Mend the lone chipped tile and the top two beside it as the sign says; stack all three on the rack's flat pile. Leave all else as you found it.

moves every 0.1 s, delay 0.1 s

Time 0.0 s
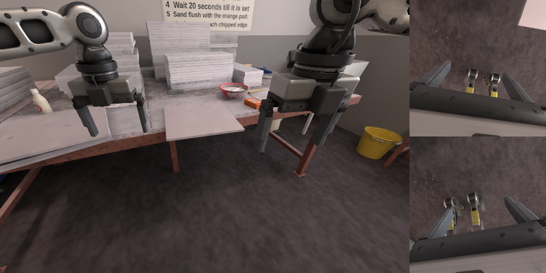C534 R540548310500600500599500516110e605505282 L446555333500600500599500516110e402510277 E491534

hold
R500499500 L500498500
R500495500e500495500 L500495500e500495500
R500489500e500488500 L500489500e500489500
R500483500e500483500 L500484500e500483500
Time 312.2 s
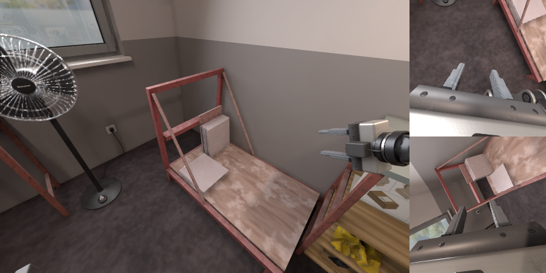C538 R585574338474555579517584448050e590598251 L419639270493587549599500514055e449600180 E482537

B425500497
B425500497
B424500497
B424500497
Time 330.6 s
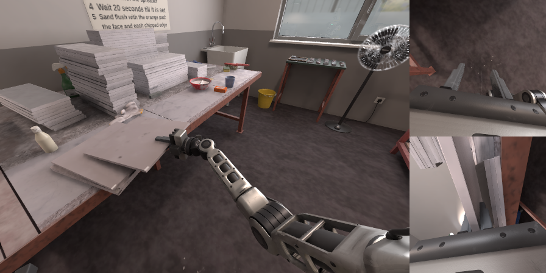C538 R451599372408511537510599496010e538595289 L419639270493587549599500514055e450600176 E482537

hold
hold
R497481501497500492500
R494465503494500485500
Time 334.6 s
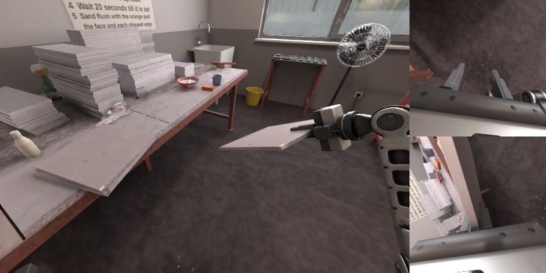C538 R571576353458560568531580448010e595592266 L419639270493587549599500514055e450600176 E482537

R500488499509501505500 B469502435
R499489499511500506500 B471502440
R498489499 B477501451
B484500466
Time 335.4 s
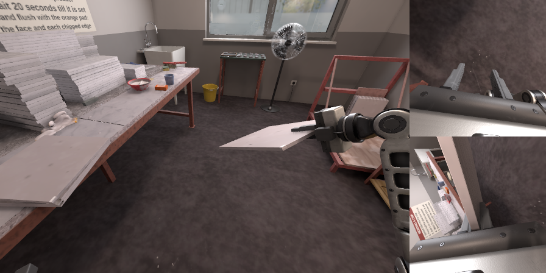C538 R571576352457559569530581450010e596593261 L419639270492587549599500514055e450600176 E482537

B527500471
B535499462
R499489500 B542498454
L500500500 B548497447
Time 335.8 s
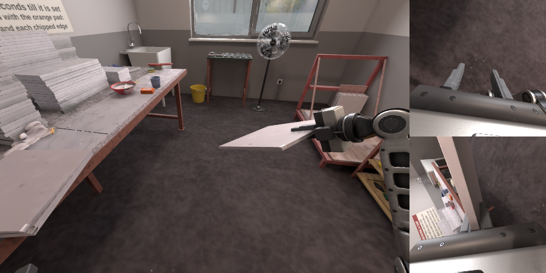C538 R571576353457558569530581450010e596593261 L419639270493587549599500514055e451600173 E482537

R500490500508501505500 B554497441
B559497435
B563496430
R499489500508500505500 B567495426
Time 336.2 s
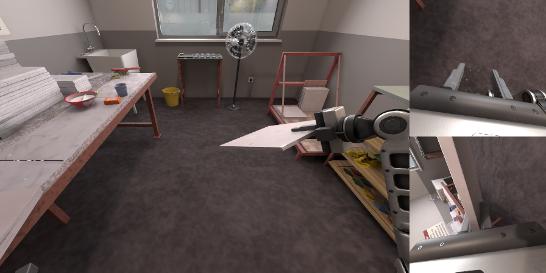C538 R571576352458558570529581450010e595593260 L419639270493587549599500514055e452600172 E482537

B569495424
L500499500 B570495423
B571495423
R500489500508500505500 B571495423
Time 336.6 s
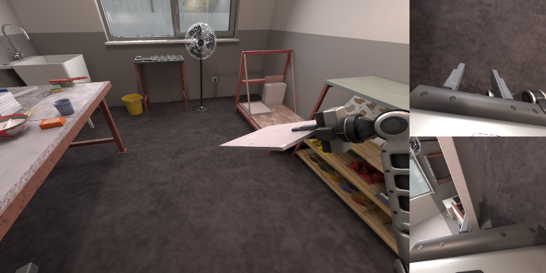C538 R571576352457558570529582450010e595593260 L419639270493587549599500514055e452600171 E482537

B569495424
R499489500509500505500 B566495427
R499489500 B562496431
B558497437
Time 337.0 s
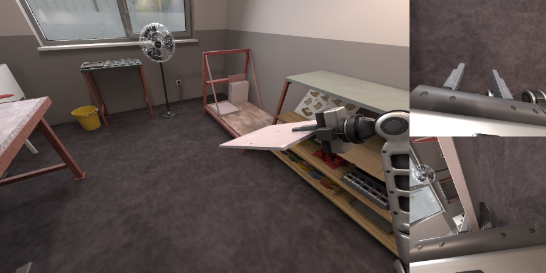C538 R571576352457557570528582451010e595594260 L419639270493587549599500514055e452600172 E482537

B553497442
R498489500507500505500 B547497449
R498489500508500505500 L500500498 B540498456
B532499464
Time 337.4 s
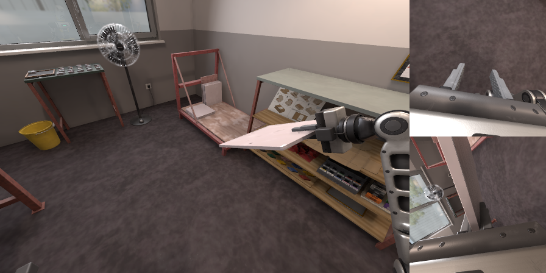C538 R571576352457557570528582450010e595594260 L419639270493587549599500514055e451600173 E482537

B525500472
R498488499508499505500 L499499498 B517500482
B508500491
R497488500 B503500498
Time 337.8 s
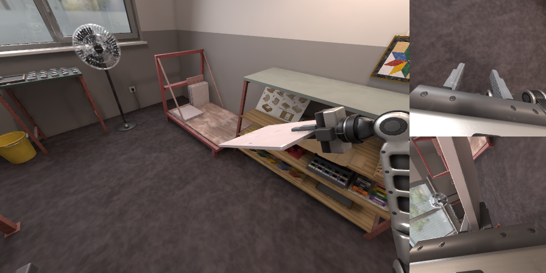C538 R571576352457557570528582450010e595594260 L419639270493587549599500514055e450600175 E482537

R498488499508500505500 B504500500
R498489500 B509500500
R499490501509500504500 B514500500
B519500500
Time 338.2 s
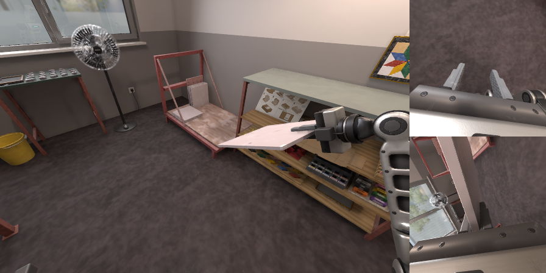C538 R571576353456556570527582451010e595594260 L419639270492587549599500514055e450600175 E482537

R498489500509500504500 B523500500
B528500500
R498489500509500504500 B532500500
B536500500
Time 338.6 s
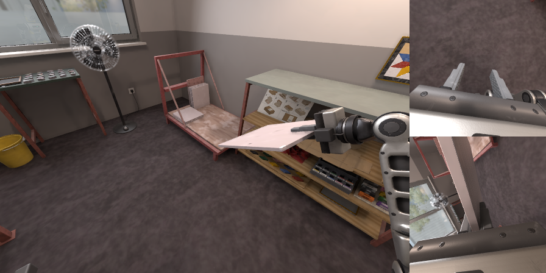C538 R571576353456556570528583452010e595594259 L419639270492587549599500514055e450600174 E482537

R499489501 B540500500
B544500500
B547500500
B550500501
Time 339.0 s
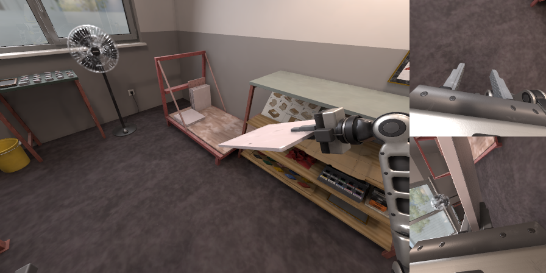C538 R571576353457556571528583452010e595594258 L419639270493587549599500514055e450600174 E482537

B554500501
B557500500
B560500500
B563500500
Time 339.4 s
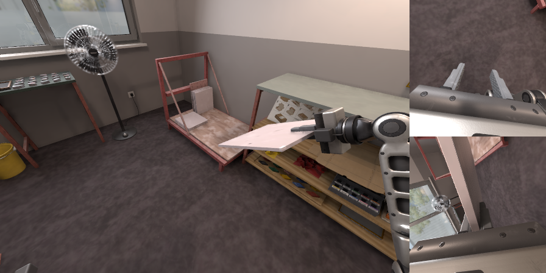C538 R571576353457556571528583452010e594594260 L419639270493587549599500514055e450600176 E482537

B566500500
B568500500
B569500501
B571500501
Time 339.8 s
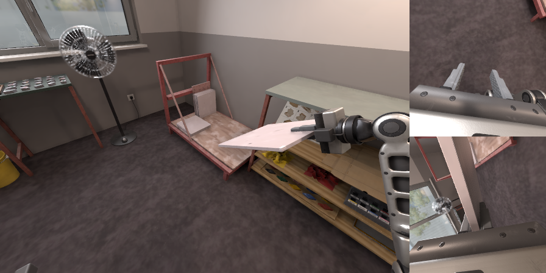C538 R571576353457556571528583452010e595594257 L419639270493587549599500514055e451600172 E482537

B573500500
B574500500
B575500500
B575500500
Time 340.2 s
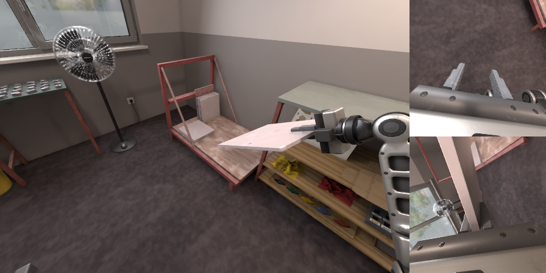C538 R571576353457556571528583452010e595594256 L419639270493587549599500514055e451600172 E482537

B576500500
B576500501
B576500501
B575500500
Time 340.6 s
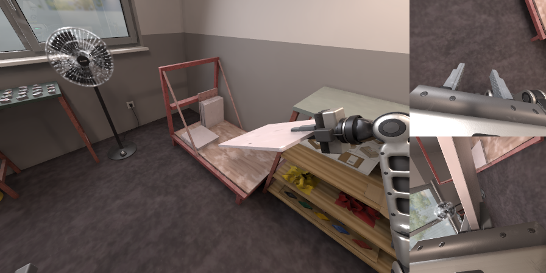C538 R571576353457556571528583452010e595594256 L419639270493587549599500514055e451600172 E482537

B574500500
B573500500
B572500500
B571500500
